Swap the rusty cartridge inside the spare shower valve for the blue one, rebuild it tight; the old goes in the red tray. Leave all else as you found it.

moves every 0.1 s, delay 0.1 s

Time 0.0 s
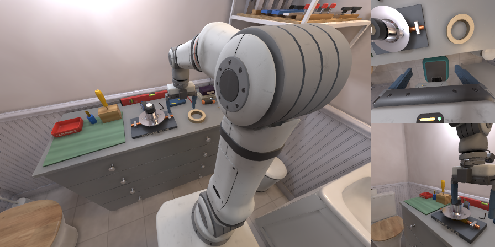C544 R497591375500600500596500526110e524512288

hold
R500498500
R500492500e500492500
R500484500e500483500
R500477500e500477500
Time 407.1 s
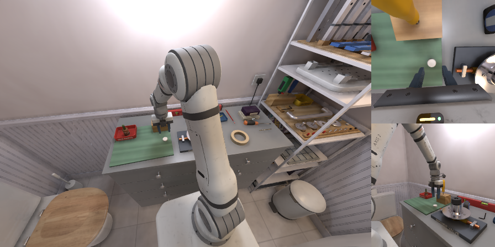C544 R469642382500600500598500521045e504524318

R498508497
hold
hold
hold
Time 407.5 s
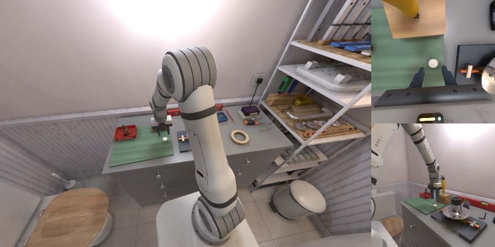C544 R469645381500600500598500520045e503525320

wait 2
R501510500
R501520500
R500526500
R500524500
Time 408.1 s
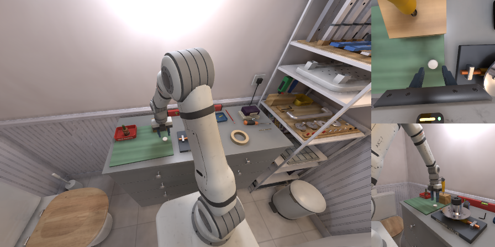C544 R469649381500600500598500520045e501526322

R500518499
R500512500
R500505500
hold
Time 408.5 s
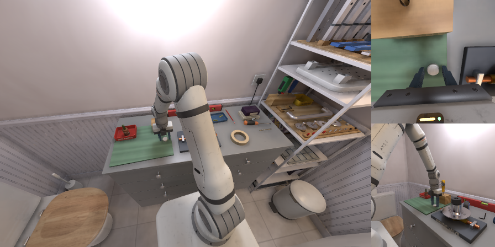C544 R469657381500600500598500520045e499530326

hold
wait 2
R500500500500501500460
R500500500500501500460
R500500500500500500460
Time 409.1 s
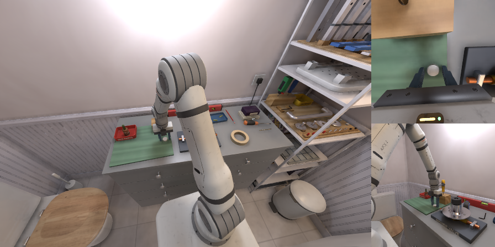C544 R469657381500600500598500520045e499530326

R500500500500499500464
hold
hold
R500495500
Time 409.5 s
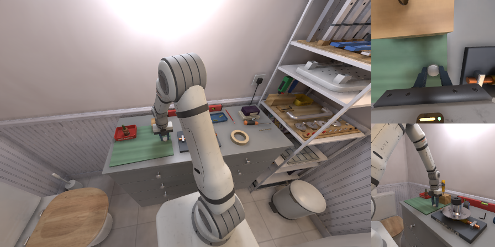C544 R469657381500600500598500520031e499530326

R500486500
R502473500
R505460500
R510453500500501500500
